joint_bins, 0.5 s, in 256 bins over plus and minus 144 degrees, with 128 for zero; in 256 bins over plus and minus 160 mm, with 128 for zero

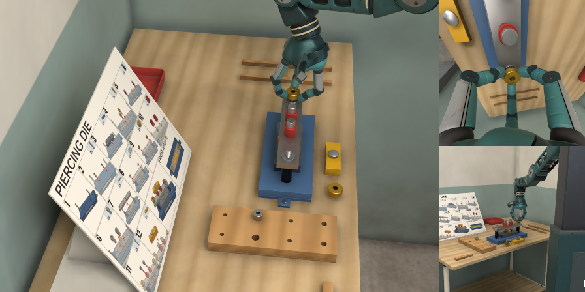R joints -11 49 31 6 -109 12, 572 107 914, 18 0 -98, 98 -1 18, 26, tips 0 -22 151, 19 11 151, -18 10 151. Torso joints 800. Base. Camera -131 1168 1849, 49 -57 -66, -75 -66 0

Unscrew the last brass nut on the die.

125 123 138 103 134 72 20 128 128 128 128 128 128 128 128 128 128 128 128 128
